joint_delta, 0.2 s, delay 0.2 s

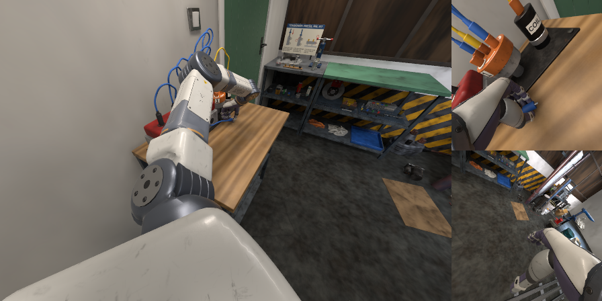R joints 76 34 -61 109 51 -98 61, 574 -116 138, 0 0 -100, 100 0 0, 96, tips 15 -12 123, 21 106 124, 4 106 125, -13 107 122, -28 104 102. L joints -58 119 17 58 90 -73 101, 446 744 16, -10 -3 -99, 35 -94 -1, 15, tips 15 -30 124, 21 -60 126, 4 -60 126, -13 -63 121, -28 -62 109. Torso joints 566. Base. Head 64 43. Camera 86 74 482, 32 65 -69, 90 -44 0

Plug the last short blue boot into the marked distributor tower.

L499500500500501500500485t502476491i499515495m500505497r500510500l501506500 B500500500
